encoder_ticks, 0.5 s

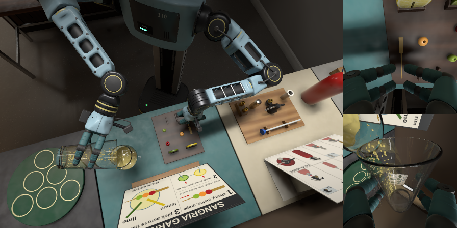R joints 130 -1 -129 84 -119 57 -99, 659 12 304, 92 -7 -38, 38 39 84, 65, tips 19 -40 131, 19 41 131, -19 40 131, -19 -39 131. L joints 31 69 -40 130 -108 97 -4, 362 266 53, 0 0 -100, 56 -83 0, 13, tips 19 14 109, 19 -15 109, -19 -15 109, -19 15 109. Torso joints 727. Camera 620 229 795, -32 -7 -95, -34 94 5
3531,2038,583,3009,696,2699,927,65,19,-40,131,19,41,131,-19,40,131,-19,-39,131,2406,2831,1596,3530,819,3148,2000,13,19,14,109,19,-15,109,-19,-15,109,-19,15,109,727

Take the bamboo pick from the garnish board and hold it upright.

3524,1993,593,2991,662,2774,867,51,19,-10,124,19,-4,117,-19,-4,116,-19,5,116,2405,2832,1596,3531,819,3147,2000,13,19,14,109,19,-15,109,-19,-15,109,-19,15,109,727
